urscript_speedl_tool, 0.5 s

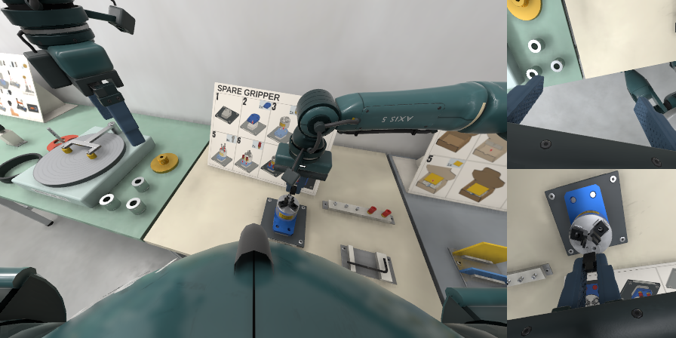R 104 355 256, 0 100 0, -96 0 27, 13. L -239 171 262, -2 100 0, 76 1 -65, 110. Base. Head 0 48. Camera 1345, 0 74 67, 100 0 0

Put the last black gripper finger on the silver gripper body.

speedl(in_tool([0.000, 0.003, 0.035, 0.00, -0.01, -0.02]), a=5) # right
rq_move(254) # right
speedl(in_tool([0.000, 0.000, 0.000, 0.00, 0.00, 0.00]), a=5) # left
rq_move(0) # left
set_base([0.000, 0.000, 0.000])
set_head([0.00, 0.00])
